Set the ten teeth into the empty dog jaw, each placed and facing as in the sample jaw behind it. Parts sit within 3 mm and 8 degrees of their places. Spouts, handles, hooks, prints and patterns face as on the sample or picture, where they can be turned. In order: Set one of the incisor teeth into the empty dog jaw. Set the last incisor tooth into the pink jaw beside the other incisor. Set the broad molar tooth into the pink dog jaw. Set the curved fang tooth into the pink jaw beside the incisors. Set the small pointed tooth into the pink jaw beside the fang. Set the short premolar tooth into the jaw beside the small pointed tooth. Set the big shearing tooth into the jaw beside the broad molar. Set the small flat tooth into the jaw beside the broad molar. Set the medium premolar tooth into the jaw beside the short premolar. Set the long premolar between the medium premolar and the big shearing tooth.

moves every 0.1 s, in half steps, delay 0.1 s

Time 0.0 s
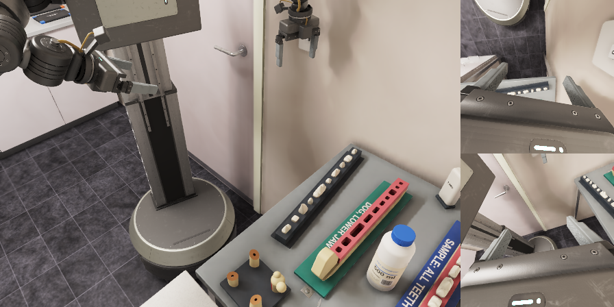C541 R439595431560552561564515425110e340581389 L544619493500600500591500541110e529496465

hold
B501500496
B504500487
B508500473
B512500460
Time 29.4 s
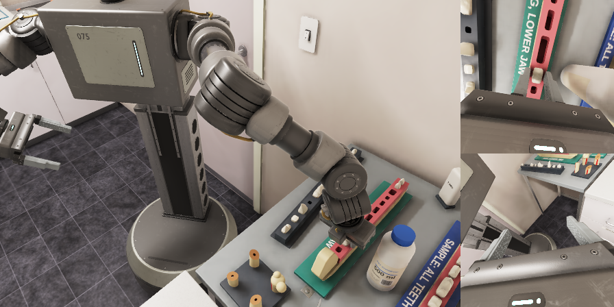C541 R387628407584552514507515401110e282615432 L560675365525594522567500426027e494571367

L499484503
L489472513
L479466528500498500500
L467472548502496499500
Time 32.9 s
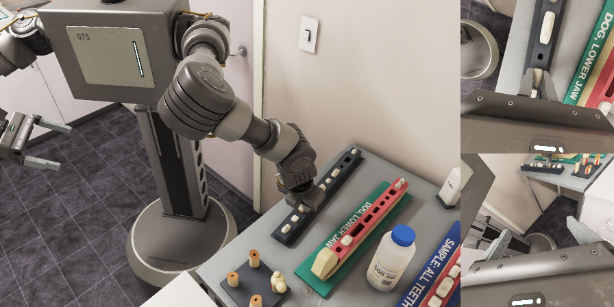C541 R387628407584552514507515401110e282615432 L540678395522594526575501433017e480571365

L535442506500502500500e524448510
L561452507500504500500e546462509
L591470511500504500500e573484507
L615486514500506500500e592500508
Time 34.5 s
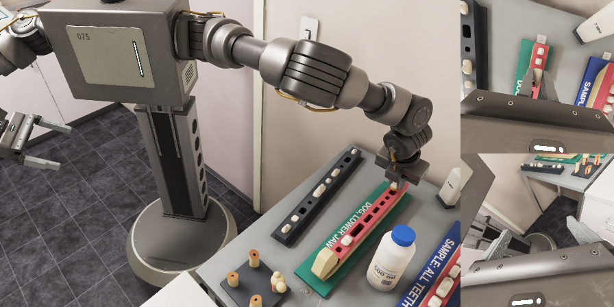C541 R387628407584552514507515401110e282615432 L602668403525594523567500426017e531570380

hold
hold
L500508500
L500514500
L500520500
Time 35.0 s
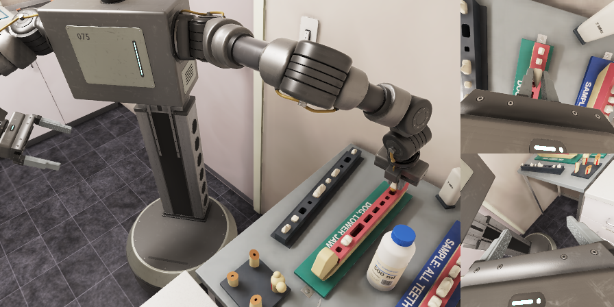C541 R387628407584552514507515401110e282615432 L602669403525594523567500426017e531570380

L500524500
L500524500
L498520501
L498518501
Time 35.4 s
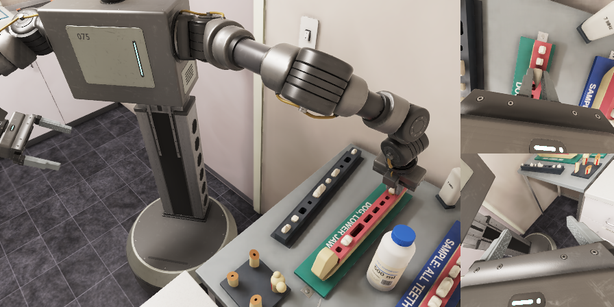C541 R387628407584552514507515401110e282615432 L602674403525594523567500426017e532574380

L498516501
L499516503
L499522503
L499522503499500503500
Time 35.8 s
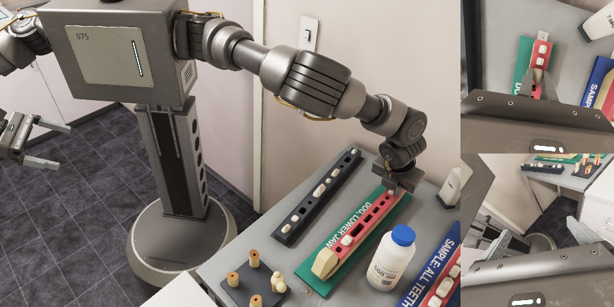C541 R386628408584552514507515401110e282615432 L602675403526594523567500426017e532575380

hold
hold
L498512501499500503511
L498504501
L498502501
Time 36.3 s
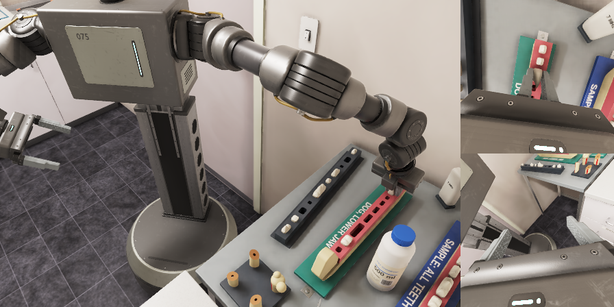C541 R387628407584552514507515401110e282615432 L602675403526594523567500426017e532575380

hold
L501500502
hold
hold
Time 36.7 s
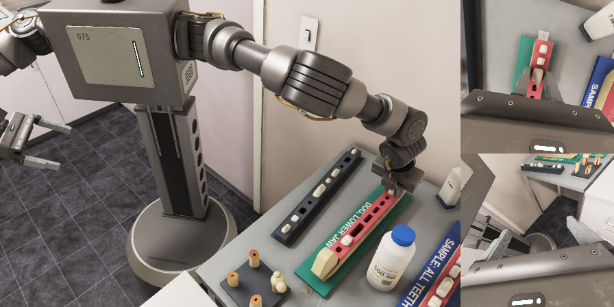C541 R387628407584552514507515401110e282615432 L602675403525594523567500426028e532575380

hold
L500492500
L500482500
L500466500
L498454501
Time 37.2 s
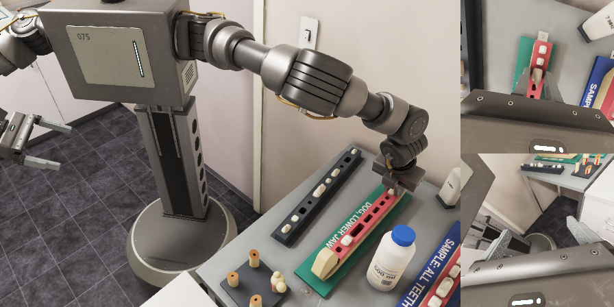C541 R387628407584552514507515401110e282615432 L602673403525594523567500426028e532573380

L489448504
L476452511500498500500
L458466519500496500500
L440484529500496500500
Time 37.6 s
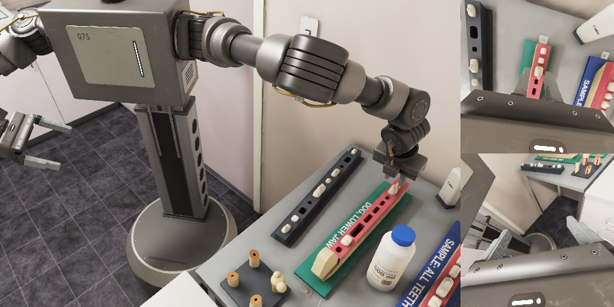C541 R387628407584552514507515401110e282615432 L600663404525594523567500426028e528566379

L422500537500494500500
L409514542501492502500
L402528546503492501500
L404538546502494499500
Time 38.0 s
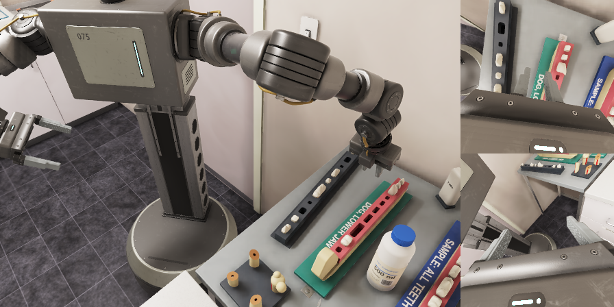C541 R387628407584552514507515401110e282615432 L584662411524594524571500429028e518563375

L418542541500494500500e470522483
L435538532501494502500
L457528522501496502500
L474516515
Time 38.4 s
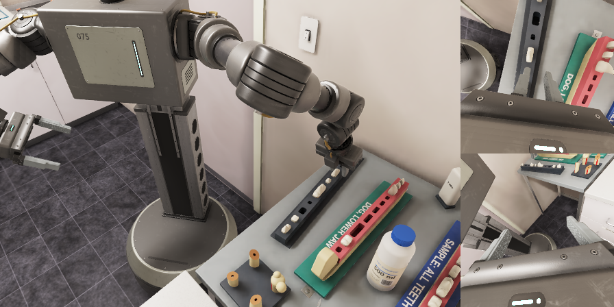C541 R387628407584552514507515401110e282615432 L566670420523594525574500432028e511568371

L488508507500498500500
hold
hold
L500498500
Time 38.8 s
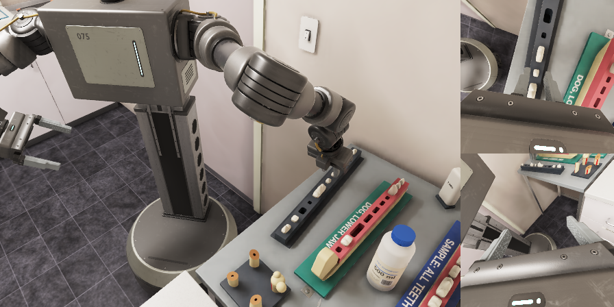C541 R387628407584552514507515401110e282615432 L563673421523594526575500433028e510570370

L500500500
L500510500
L500522500
L500532500
L500536500
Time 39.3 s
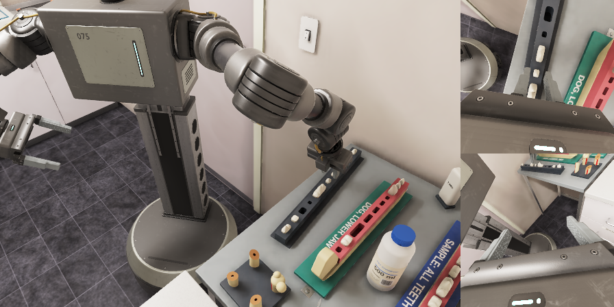C541 R387628407584552514507515401110e282615432 L563675421523594526574500433028e510572370

L498530501
L500520500
hold
hold
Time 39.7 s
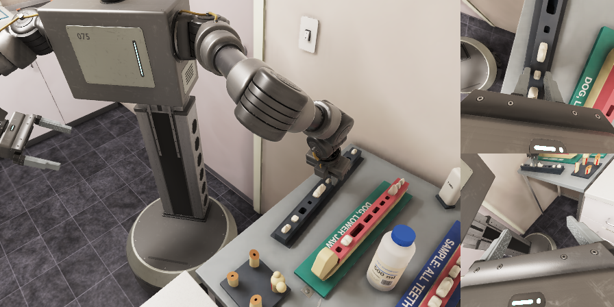C541 R387628407584552514507515401110e282615432 L563681421523594526575500433028e511578370

hold
L500500500500500500472
hold
hold
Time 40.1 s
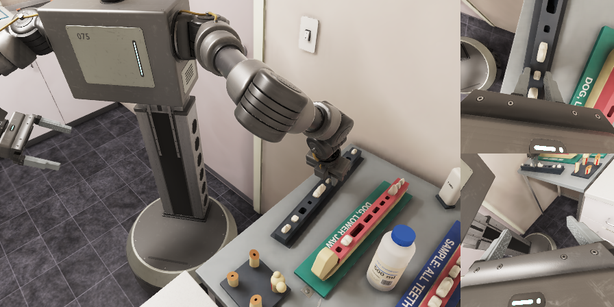C541 R387628407584552514507515401110e282615432 L563681421523594526575500433022e511578370

hold
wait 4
L500492500
L500482500
L502466499
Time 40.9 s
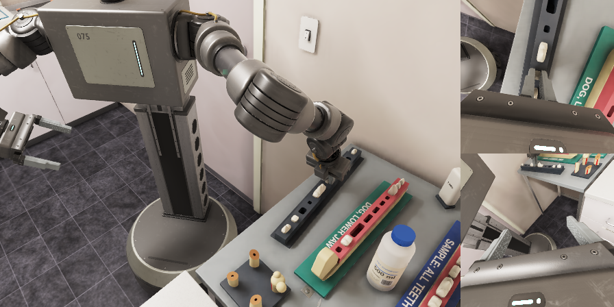C541 R387628407584552514507515401110e282615432 L563681421523594526575500433011e511578370

L505452497
L518442488500502500500
L535440476500504500500
L558450461500506500500e515452515
